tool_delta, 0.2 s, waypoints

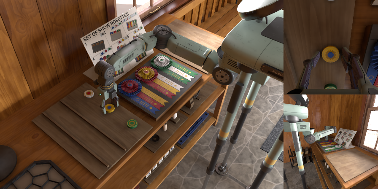R -165 1104 972, 0 100 0, 65 0 76, 64. Base. Camera 1132, 0 72 69, 100 0 0

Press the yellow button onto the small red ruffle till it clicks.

R500500500500500500476 B500500500
